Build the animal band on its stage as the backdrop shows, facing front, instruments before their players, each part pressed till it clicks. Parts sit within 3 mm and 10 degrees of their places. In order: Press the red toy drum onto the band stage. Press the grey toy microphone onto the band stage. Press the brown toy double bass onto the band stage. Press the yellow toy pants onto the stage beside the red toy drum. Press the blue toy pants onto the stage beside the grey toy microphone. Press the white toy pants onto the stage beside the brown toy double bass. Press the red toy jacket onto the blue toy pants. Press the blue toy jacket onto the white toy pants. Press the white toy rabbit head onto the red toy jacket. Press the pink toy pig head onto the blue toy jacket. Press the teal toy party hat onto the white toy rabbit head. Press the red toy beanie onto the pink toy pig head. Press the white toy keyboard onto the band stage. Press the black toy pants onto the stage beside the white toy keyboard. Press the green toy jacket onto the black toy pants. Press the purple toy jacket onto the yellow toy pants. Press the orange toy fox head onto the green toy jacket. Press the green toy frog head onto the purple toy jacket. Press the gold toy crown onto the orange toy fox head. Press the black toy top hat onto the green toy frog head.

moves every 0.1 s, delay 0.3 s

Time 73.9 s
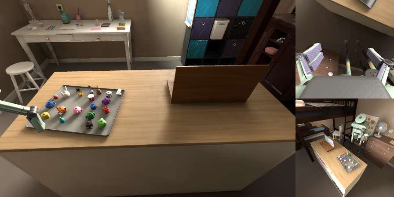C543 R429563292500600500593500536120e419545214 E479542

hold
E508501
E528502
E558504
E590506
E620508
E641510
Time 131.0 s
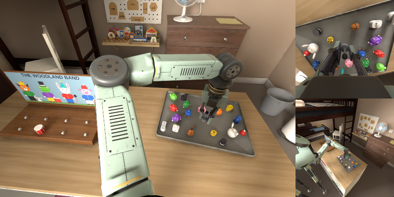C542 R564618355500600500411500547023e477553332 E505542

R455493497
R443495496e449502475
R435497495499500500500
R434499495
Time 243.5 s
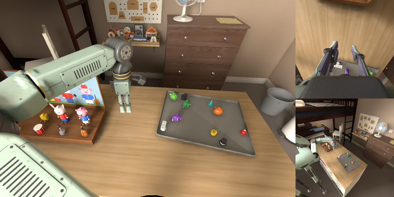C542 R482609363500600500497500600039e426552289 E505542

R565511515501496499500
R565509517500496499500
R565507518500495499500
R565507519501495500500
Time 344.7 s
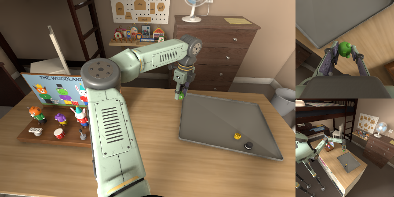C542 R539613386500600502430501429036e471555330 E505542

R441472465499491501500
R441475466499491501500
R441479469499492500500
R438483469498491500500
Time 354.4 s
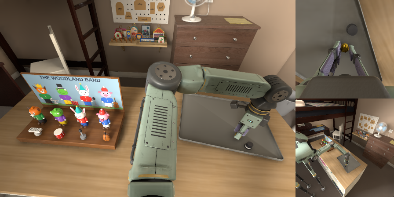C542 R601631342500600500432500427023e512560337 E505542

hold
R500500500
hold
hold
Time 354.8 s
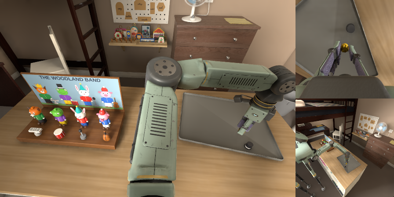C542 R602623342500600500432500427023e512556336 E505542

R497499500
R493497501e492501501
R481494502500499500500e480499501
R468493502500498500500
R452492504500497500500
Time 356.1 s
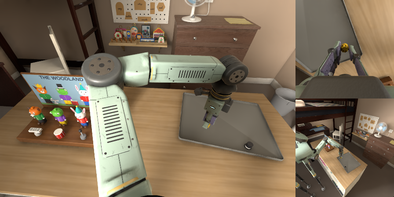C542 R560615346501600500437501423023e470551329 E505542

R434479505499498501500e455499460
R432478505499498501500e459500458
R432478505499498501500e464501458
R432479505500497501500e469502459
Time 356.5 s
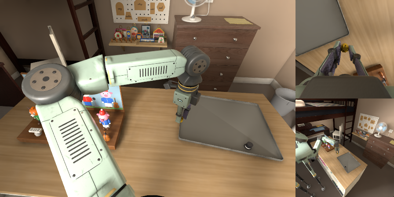C542 R531608348501600501440501420023e447551314 E505542

R433480506
R432482506500498500500
R432486506499497500500
R431489506e486500467
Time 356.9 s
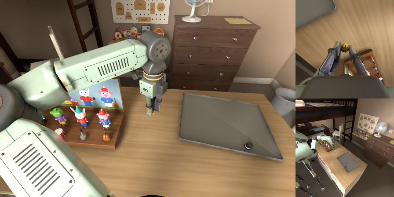C542 R502599350500600500442500418023e431552296 E505542

R433492505500498501500e491491467
R433493505500497501500e493493471
R432494505501497501500
R433497506500498501500
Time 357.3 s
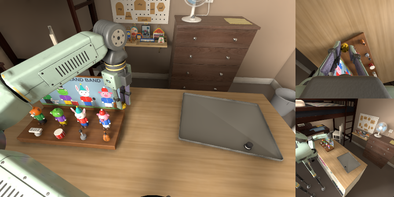C542 R474593352501600500445500416023e422553281 E505542

R434499506500498501500
R433502506500498501500
R432506505500498501500e500496495
R432510505500497501500e501496498
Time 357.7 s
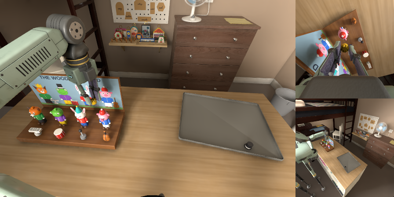C542 R445590354501600500448500414023e419552271 E505542

R434511506501497501500
R433514506501498501500
R434516506500498501500
R441516505500498501500
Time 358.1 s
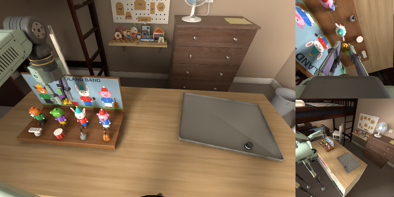C542 R416592356501600499451500413023e419552269 E505542

R452513505501498502500
R467509504501498502500
R481506503
R492503503
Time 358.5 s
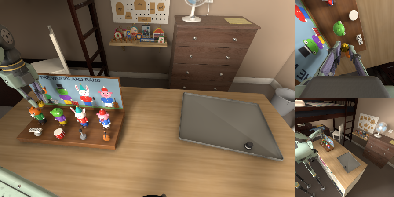C542 R388598358502600499454500411023e420556276 E505542

hold
hold
hold
hold
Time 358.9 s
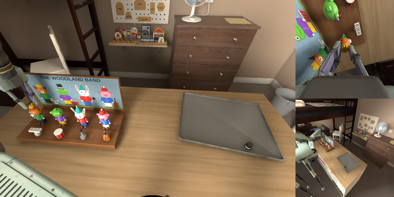C542 R378601359500600500456500410023e421558281 E505542

R500501500
R500503500
R500504500
R500503500500498500500
R500503500500492500500
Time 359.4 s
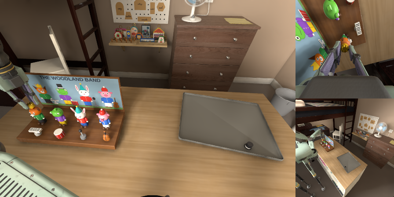C542 R378601359500600500456500410023e421558281 E505542

R500503500500485500500
R500504500499482500500
R500504500499483500500
R500503500500489500500
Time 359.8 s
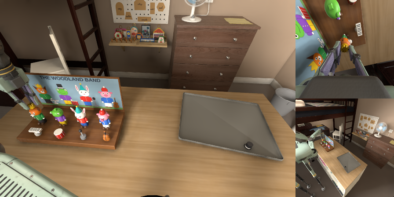C542 R378602359500600501463500407023e421558281 E505542

hold
hold
R500503501499498500500
R500503501499487500500
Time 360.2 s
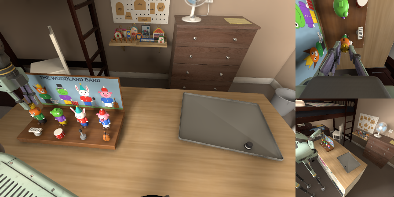C542 R378602359500600500482500402023e421558281 E505542

R500503500500476500500
R500503500500470500500
R500503500500469499500
R500503500500469500500
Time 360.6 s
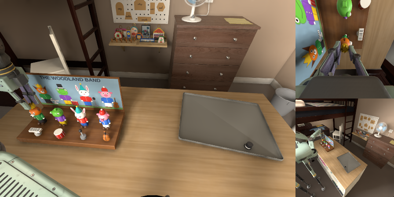C542 R378602359500600500495500400023e421558282 E505542

R500503500500469500500
R500502500500469500500
R500501501500472500500
R500500500500482500500
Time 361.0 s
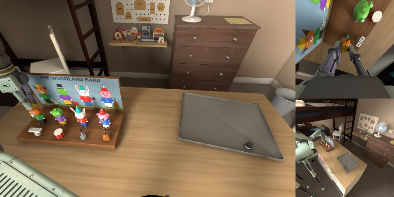C542 R378602359500600500539500408023e421558281 E505542

hold
R499500500
hold
hold
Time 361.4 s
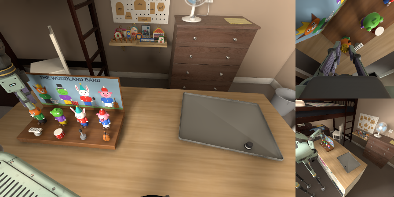C542 R379603359500600500567500425024e421557281 E505542

R500501500500503500490
R500503500500505500500
R500505500500504500500
R500505500
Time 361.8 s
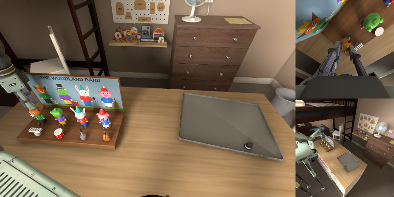C542 R378603359500600500566500425023e421557281 E505542

R500508500
R499510500
hold
hold
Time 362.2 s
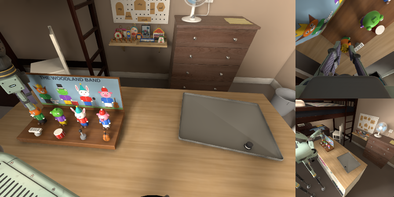C542 R378603359500600500563500422023e421558281 E505542

R500505500
R500501500
R499500500
hold
R500500500
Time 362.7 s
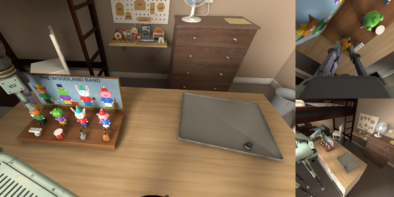C542 R378604360500600501563500422023e420558281 E505542

hold
R500500500500500501510
R500500500500500500505
R500500500500500500500
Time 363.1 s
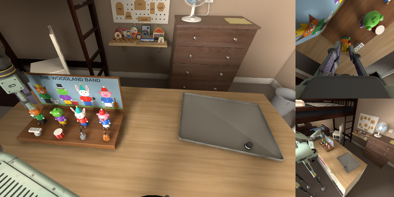C542 R378603359500600500563500422023e421558281 E505542

hold
R500498500500500500510
R500490500
R502481500500501500500
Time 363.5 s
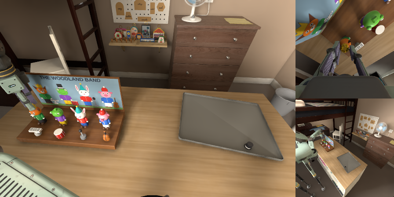C542 R378603359500600500563500422028e421558281 E505542

R510479499500504500500
R521483497500507500500
R537488495500511500500
R550492494500514500500
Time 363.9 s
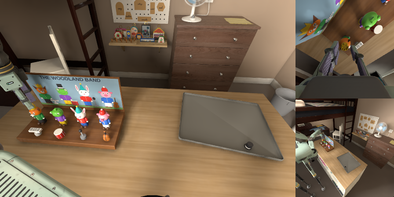C542 R379599359500600500563500422038e422556281 E505542

R559495493500516500500
R564497492499516499500
R567498492499516499500
R567499492500516499500
